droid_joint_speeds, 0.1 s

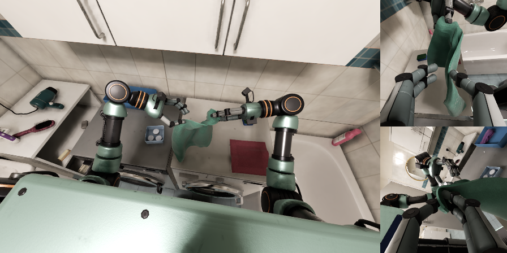R joints 16 5 107 91 -103 95, 431 -34 1245, -17 97 -19, 48 -9 -88, 0, tips 0 -9 146, 12 4 147, -12 4 148. L joints 11 14 122 74 -99 30, 441 86 1204, 11 -84 -53, -98 0 -20, 23, tips 0 20 145, 12 -19 147, -12 -21 146. Torso joints 893. Base. Head 9 57. Camera 123 11 1640, 53 8 -84, 15 -99 0

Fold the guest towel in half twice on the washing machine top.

[0.09, 0.05, 0.23, -0.05, 0.03, -0.41, 1.00, 0.000, 0.000, 0.000, 0.000, 0.000, 0.000, 0.000, 0.000, 0.000, 0.00, 0.00, 0.00, 0.00, 0.00, 0.00, 0.54, 0.000, 0.000, 0.000, 0.000, -0.015, 0.000, 0.000, 0.000, 0.000, 0.000, 0.000, 0.000, 0.00, 0.00, 0.00]
